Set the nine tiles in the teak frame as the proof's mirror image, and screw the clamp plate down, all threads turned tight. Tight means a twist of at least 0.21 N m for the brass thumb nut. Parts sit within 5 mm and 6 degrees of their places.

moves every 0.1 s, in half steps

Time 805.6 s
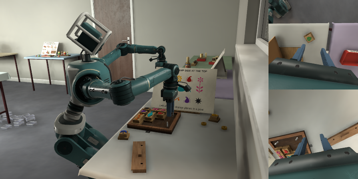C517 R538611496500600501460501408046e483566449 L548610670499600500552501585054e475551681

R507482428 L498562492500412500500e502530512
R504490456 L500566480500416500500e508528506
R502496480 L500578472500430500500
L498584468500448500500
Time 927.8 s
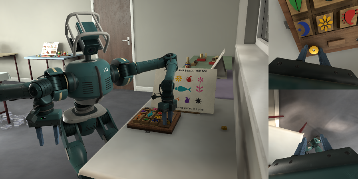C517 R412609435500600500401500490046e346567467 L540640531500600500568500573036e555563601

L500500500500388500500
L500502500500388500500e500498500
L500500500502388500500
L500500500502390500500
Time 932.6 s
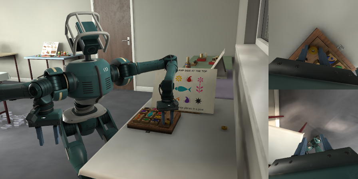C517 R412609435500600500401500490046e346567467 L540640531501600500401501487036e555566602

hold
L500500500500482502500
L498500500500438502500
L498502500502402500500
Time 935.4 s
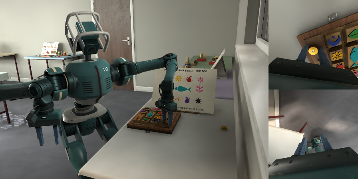C517 R412609435500600500401500490046e346566467 L540640532500600500436500577036e555563601

L500498498500450500500
hold
hold
hold
hold
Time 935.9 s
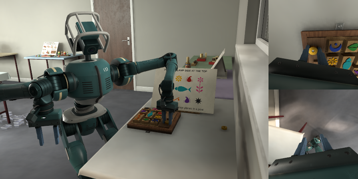C517 R412609435500600500401500490046e346567467 L540640531500600500421500561027e554563601

L500500502500518500500
L500500502500562500500
L500500500500598500500
L502500500500610500500
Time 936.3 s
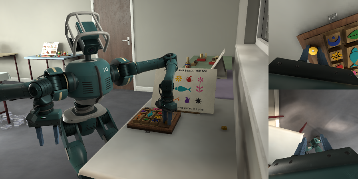C517 R412609435500600500401500490046e346567467 L539640531500600500452500588027e555564602

L502500500500612500500e500500500
L502500498500612500500
L502500498500614500500
L502500496500614500500e500500496
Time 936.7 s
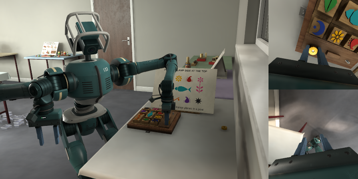C517 R412609435500600500401500490046e346567467 L539640532500600501534499594027e555565602

L502500496498614500500
L502500494498612500500
L502500494498612500500e500500498
L500500494498614502500
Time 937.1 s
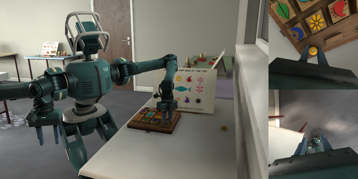C517 R412609435500600500401500490046e346566467 L540640532501600501593499536027e555565602

L500500492498614502500
L498500492498614502500e500500496
L498500492498614502500e500498498
L496500492498614502500e500502498
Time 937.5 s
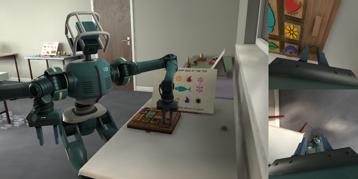C517 R412609435500600500401500490046e346566467 L540640532501600501588500453027e555565602

L496500492498614504500e500504496
L494500494498614504500e500502498
L494500494498602504500
L492500494500572502500
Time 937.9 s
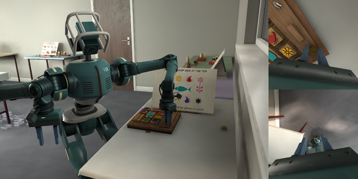C517 R412609435500600500401500490046e346567467 L541640532501600501525500403027e555566602

L492500496500546502500
L492500496500538502500
L492500496500536502500
L492500496500536502500
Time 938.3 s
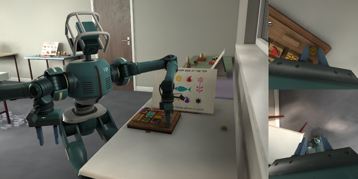C517 R412609435500600500401500490046e346567467 L541640532501600501493501400027e555566602

L492500498500536502500
L492500498500536502500
L492500498500536502500e500498498
L492500498500536504500e500496498
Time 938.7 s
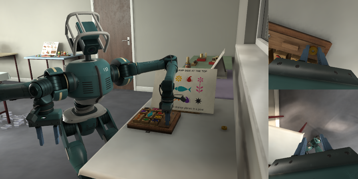C517 R412609435500600500401500490046e346567467 L541640532501600500467501406027e555566602

L492500498500536504500e500496500
L492500498500536502500
L492500500500536502500
L494500500500538502500
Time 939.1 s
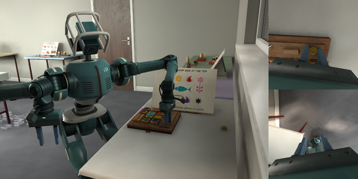C517 R412609435500600500401500490046e346567467 L540640531501600500443501418027e555566602

L494500500500534502500
L494500500500524502500
L494500500500518502500
L500500500500494500500
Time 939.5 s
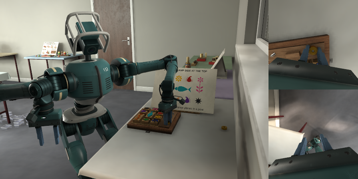C517 R412609435500600500401500490046e346567467 L540640531501600500429501429027e555567602

hold
hold
hold
hold
L500500500500498500515
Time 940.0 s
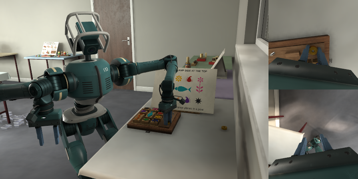C517 R412609435500600500401500490046e346567467 L540640531501600500432501427027e555567602

hold
hold
hold
L500494500
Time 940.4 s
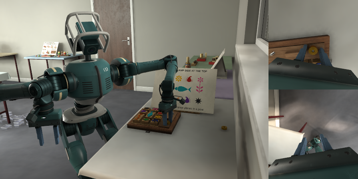C517 R412609435500600500401500490046e346567467 L540640531501600500432501426042e555567602

L500486500
L500474500
L500464500
L502452502
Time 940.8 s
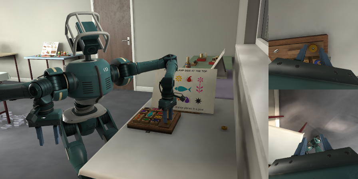C517 R412609435500600500401500490046e346567467 L540635531501600500433501426042e555565603

L508440504
L516426510500498500500
L526412516500496502500e492472526
L534404520500496502500
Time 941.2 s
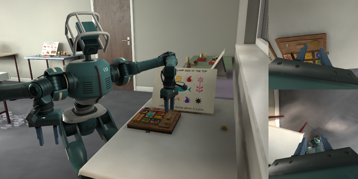C517 R412609435500600500401500490046e346567467 L544619534500600500434500425042e554561608

L538402522500494500500
L540404522502492500500
L540402522502492500500
L538402522500494500500
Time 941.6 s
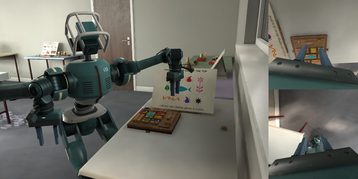C517 R412609435500600500401500490046e346567467 L552597539500600500438500422042e552556612

L538404522500494500500e490470504
L538408522502494500500
L534416520502496498500
L526434516500496498500e490470496
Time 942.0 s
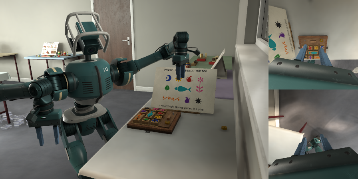C517 R412609435500600500401500490046e346567467 L560576544500600500441500419042e550550612

L518458510e490472498
L510476506e492480498
hold
hold
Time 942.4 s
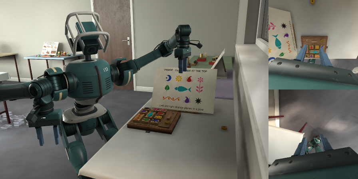C517 R412609435500600500401500490046e346567467 L563570545500600500442500419042e548546612

hold
B500500501
B500500506
B501501513
B501501521
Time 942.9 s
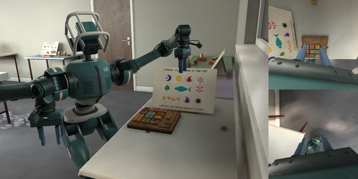C517 R415609434500600500401500488046e348567465 L563570548500600500443500418042e548546614

B501501528
B501501535
B502502542
B502503549
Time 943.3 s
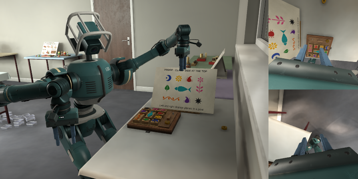C517 R430609434500600500403500478046e361567458 L566570562500600500452500412042e544546627

B503503554
B503503559
B503503564
B503503569
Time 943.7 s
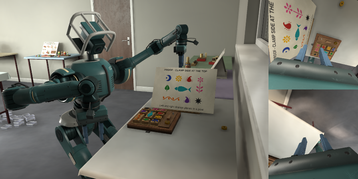C517 R458609437500600500408500460046e385567448 L569570588500600500469500405042e535546647

B503503573
B503504576
B503504579
B503504581
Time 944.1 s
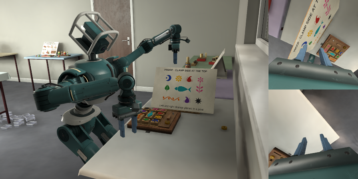C517 R491609449500600500420500440046e418567442 L564570621500600500492500400042e518546671

B503504582
B503504583
B504504583
B504504582
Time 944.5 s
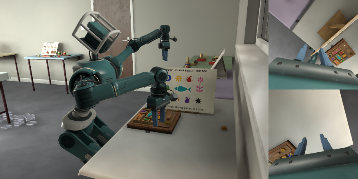C517 R524609469500600500437500422046e455567445 L551570655500600500517500401042e493546691

B503504580
B503504578
B503503576
B503503572
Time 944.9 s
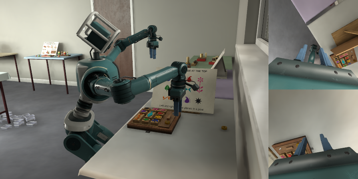C517 R548609496500600500458500409046e487567456 L530570682500600500540500408042e466546704

B503503568
B503503564
B502503559
B502503553
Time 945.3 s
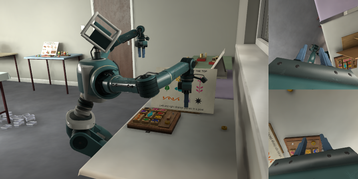C517 R564609522500600500477500403046e512567471 L509570701500600500557500418042e441546710

B502502547
B502502541
B502502535
B501501527
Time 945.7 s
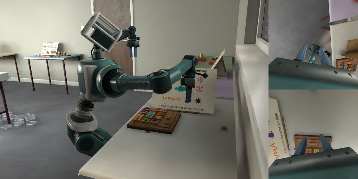C517 R571609541500600500490500401046e526567483 L494570711500600500568500426042e425546711

B501500520
B501500513
hold
hold
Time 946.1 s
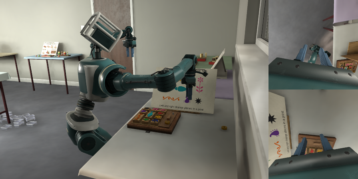C517 R573609547500600500494500400046e530567487 L488570714500600500571500429042e420546710

hold
hold
hold
R514506492500500500497
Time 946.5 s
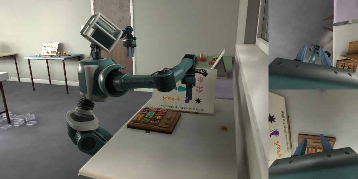C517 R573609547500600500494500400046e530567487 L488570714500600500571500429042e420546710

R530512482500502500500
R556522471500510500500
R578532459500518500500
R592538451500522500500
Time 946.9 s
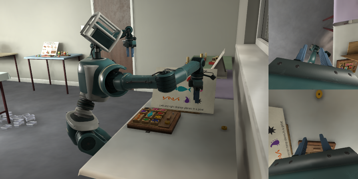C517 R584614540500600500486500401043e532568489 L488570714500600500571500429042e420546710

R598538447500526498500
R601540445500528498500
R598544447498526498500
R590552453498522498500
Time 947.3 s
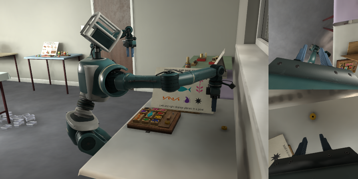C517 R605623528499600500467500406043e538570497 L488570714500600500571500429042e420546710

R576560461500516498500
R550556474
R524546488
R510528496
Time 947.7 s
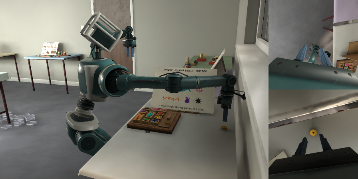C517 R616634522499600500461500408043e544575508 L488570714500600500571500429042e420546710

R504512500
hold
hold
hold
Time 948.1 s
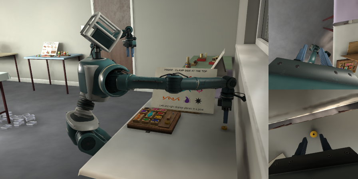C517 R617636522500600500461500408043e544576508 L488570714500600500571500429042e420546710

R500518500
R498536498
R498546498
R500546500
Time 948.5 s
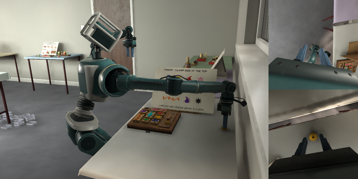C517 R617644521500600500461500408043e544579508 L488570714500600500571500429042e420546710

R500534502
R500518500
R500506500
R500502500
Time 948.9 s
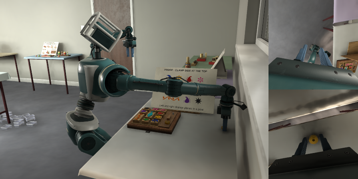C517 R617647522500600500461500408043e544581509 L488570714500600500571500429042e420546710

R500502500500500500475
hold
hold
hold
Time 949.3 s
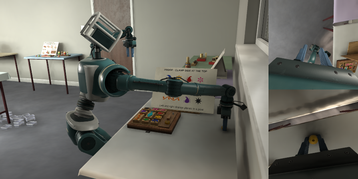C517 R617647522500600500461500408029e544581509 L488570714500600500571500429042e420546710

hold
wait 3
R500486500
R500468500
R498444500e498468490
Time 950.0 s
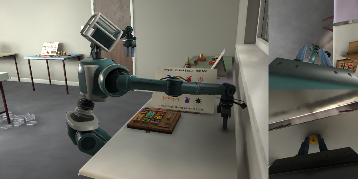C517 R617645522500600500461500408029e544580509 L488570714500600500571500429042e420546710

R492426506500496500500
R466424522500482500500
R436436539500466502500
R416460553500450502500
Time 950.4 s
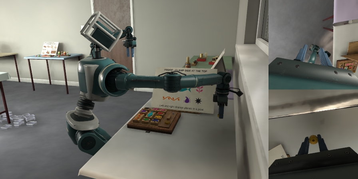C517 R609629526500600500473500404029e540572500 L488570714500600500571500429042e420546711

R405484561500442502500
R401498563500438502500
R401500565502438502500
R399500565502438502500
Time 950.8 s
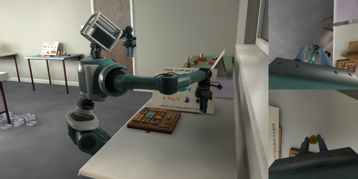C517 R589627540501600499518499402029e534572490 L488570714500600500571500429042e420546711

R399500565500438502500e488496486
R401502563500438502500e496494496
R401502565500442502500e504496506
R405508563502458502500e508498510
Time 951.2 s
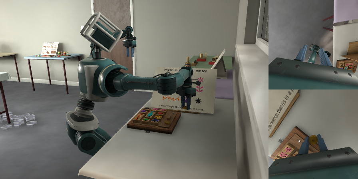C517 R567627554501600499560499420029e532571489 L488570714500600500571500429042e420546710

R415516555502474502500e512502516
R440526537e512504518
R466530522
R486522510
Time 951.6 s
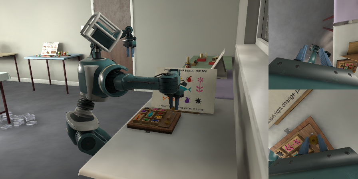C517 R554632563501600500568499427029e534572491 L488570714500600500571500429042e420546710

R496510504
hold
hold
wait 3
R502502500
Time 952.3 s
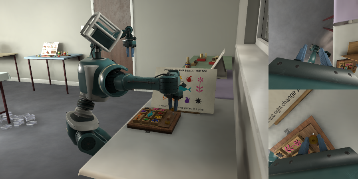C517 R554633564500600500568500427029e535572492 L488570714500600500571500429042e420546710

R502508502
R502510502
R502510502
R502510502
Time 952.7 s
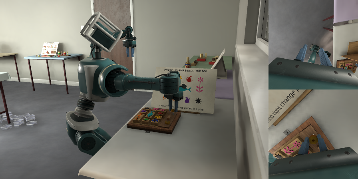C517 R554635564500600500568500427029e535572492 L488570714500600500571500429042e420546710

R500512500
R500510500
R500510500
R500512500
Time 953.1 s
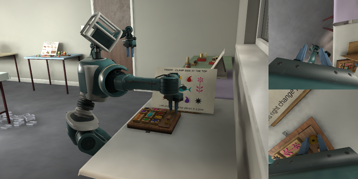C517 R554638564500600500568500427029e535573492 L488570714500600500571500429042e420546710

R500510500
hold
R500502498
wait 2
R500502498498548500500
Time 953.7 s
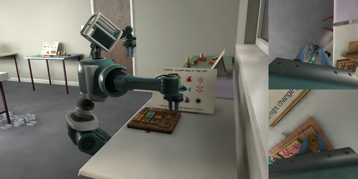C517 R554639564500600500568500427029e535574493 L488570714500600500571500429042e420546710

R500502498498598500500
R500502498500616500500e500496502
R498502500500616500500
R498502500498616500500
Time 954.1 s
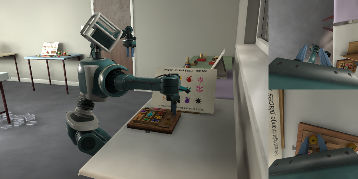C517 R554639564500600500496500400029e535573493 L488570714500600500571500429042e420546710

R498502500500618500500
R498502502500618500500
R498502502500616500500e502498504
R500502502500616500500
